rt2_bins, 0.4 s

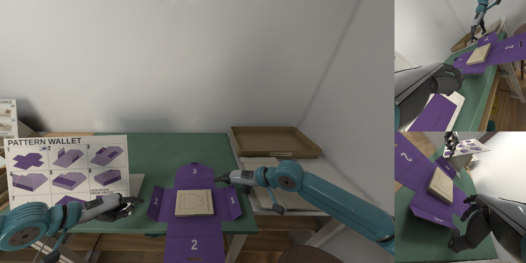R 488 -145 902, 26 7 -96, 39 91 17, 64, tips 16 17 107, 24 124 114, 4 68 121. L 381 251 898, 11 -27 -96, -75 61 -26, 0, tips 33 -79 94, 29 -112 121, 5 -40 65. Base. Camera 158 1 1383, 84 0 -54, 1 -100 0

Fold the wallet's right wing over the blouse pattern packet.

0 128 138 100 128 128 128 69 128 128 128 128 133 125 128 130 130 129 115 94 128 128 128 255 127 127 128 128 128 128 128 128 128 128 128 128
